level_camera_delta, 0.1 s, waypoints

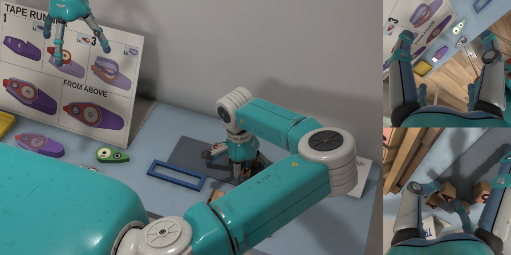R 133 977 765, 16 98 -6, 38 -1 93, 34, tips 0 -24 123, 96 0 109, 0 24 123, -91 0 113. L -250 669 882, 0 100 0, 94 0 -35, 126, tips 0 73 123, 73 0 123, 0 -73 123, -73 0 123. Camera 1809, 0 73 68, 100 0 0

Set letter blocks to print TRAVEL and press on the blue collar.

R500501501500501501499t500500500i500500500m500500500r496500497 L500500500500500500500
